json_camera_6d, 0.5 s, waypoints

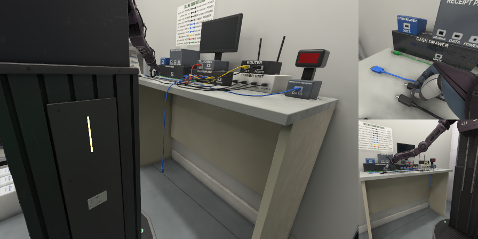R -188 -313 1169, -36 66 66, 80 -15 58, 2, tips 13 28 105, 13 49 106, 5 37 62, -8 33 56, -18 33 50. Base. Camera 939, 6 -95 -31
{"arm": {"position": [-0.188, -0.313, 1.169], "rotation": [-0.478, -0.740, 0.473, 0.801, -0.145, 0.581], "gripper": 0.002, "thumb": [0.013, 0.028, 0.105], "index": [0.013, 0.049, 0.106], "middle": [0.005, 0.037, 0.062], "ring": [-0.008, 0.033, 0.056], "little": [-0.018, 0.033, 0.050]}, "base": [0.000, 0.000, 0.000]}

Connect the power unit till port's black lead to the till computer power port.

{"arm": {"position": [-0.185, -0.322, 1.166], "rotation": [-0.473, -0.742, 0.475, 0.806, -0.146, 0.574], "gripper": 0.000, "thumb": [0.014, 0.041, 0.101], "index": [0.015, 0.037, 0.101], "middle": [0.005, 0.037, 0.057], "ring": [-0.008, 0.033, 0.051], "little": [-0.017, 0.033, 0.046]}, "base": [0.000, 0.000, 0.000]}
